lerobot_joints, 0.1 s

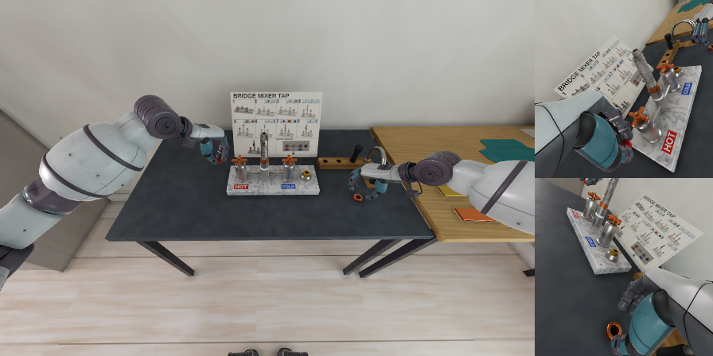R joints 77 79 -74 111 81 -35 -9, 624 -375 836, 3 2 -100, 77 63 3, 46, tips 21 25 153, 34 91 155, 9 91 154. L joints 68 51 -42 116 59 -71 13, 690 185 951, 2 -1 -100, -81 59 -2, 8, tips 21 -42 153, 34 -71 155, 9 -70 155. Torso joints 459. Base. Head 0 50. Camera 204 0 1412, 64 0 -77, 0 -100 0
{"right_j1.pos": 77.2, "right_j2.pos": 78.6, "right_j3.pos": -73.6, "right_j4.pos": 111.5, "right_j5.pos": 80.7, "right_j6.pos": -34.7, "right_j7.pos": -8.8, "right_grip.pos": 38, "right_thumb_x.pos": 21.3, "right_thumb_y.pos": 24.6, "right_thumb_z.pos": 152.9, "right_index_x.pos": 33.8, "right_index_y.pos": 90.7, "right_index_z.pos": 154.5, "right_middle_x.pos": 9.2, "right_middle_y.pos": 90.9, "right_middle_z.pos": 154.3, "left_j1.pos": 68.0, "left_j2.pos": 51.3, "left_j3.pos": -41.8, "left_j4.pos": 116.0, "left_j5.pos": 59.2, "left_j6.pos": -70.9, "left_j7.pos": 13.0, "left_grip.pos": 7, "left_thumb_x.pos": 21.3, "left_thumb_y.pos": -42.3, "left_thumb_z.pos": 153.5, "left_index_x.pos": 34.5, "left_index_y.pos": -71.2, "left_index_z.pos": 155.0, "left_middle_x.pos": 8.5, "left_middle_y.pos": -69.8, "left_middle_z.pos": 154.6, "t1.pos": 458.5, "forward.pos": 0.0, "left.pos": 0.0, "turn_left.pos": 0.0, "pan.pos": 0.1, "tilt.pos": 49.9}

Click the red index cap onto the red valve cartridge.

{"right_j1.pos": 77.3, "right_j2.pos": 78.7, "right_j3.pos": -73.6, "right_j4.pos": 111.5, "right_j5.pos": 80.8, "right_j6.pos": -34.6, "right_j7.pos": -8.8, "right_grip.pos": 39, "right_thumb_x.pos": 21.4, "right_thumb_y.pos": 24.5, "right_thumb_z.pos": 152.9, "right_index_x.pos": 33.8, "right_index_y.pos": 90.5, "right_index_z.pos": 154.5, "right_middle_x.pos": 9.3, "right_middle_y.pos": 90.6, "right_middle_z.pos": 154.3, "left_j1.pos": 72.7, "left_j2.pos": 46.1, "left_j3.pos": -44.2, "left_j4.pos": 114.8, "left_j5.pos": 57.1, "left_j6.pos": -74.8, "left_j7.pos": 16.1, "left_grip.pos": 0, "left_thumb_x.pos": 22.4, "left_thumb_y.pos": -55.1, "left_thumb_z.pos": 150.0, "left_index_x.pos": 33.0, "left_index_y.pos": -65.2, "left_index_z.pos": 152.9, "left_middle_x.pos": 8.3, "left_middle_y.pos": -64.7, "left_middle_z.pos": 152.2, "t1.pos": 458.1, "forward.pos": 0.0, "left.pos": 0.1, "turn_left.pos": 0.0, "pan.pos": 0.1, "tilt.pos": 50.0}
